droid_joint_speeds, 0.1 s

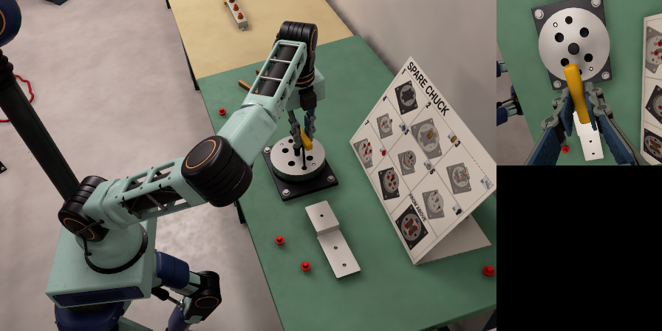R joints 25 59 91 89 121 -91 -42, 501 206 184, 0 1 -100, 96 29 1, 17. Torso joints 330. Base. Camera 416 -611 1015, -5 66 -75, 99 -6 -12

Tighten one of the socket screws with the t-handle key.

[-0.03, 0.29, 0.28, -0.02, -0.26, -0.27, -1.88, 1.00, 0.002, 0.000, 0.000, 0.00]
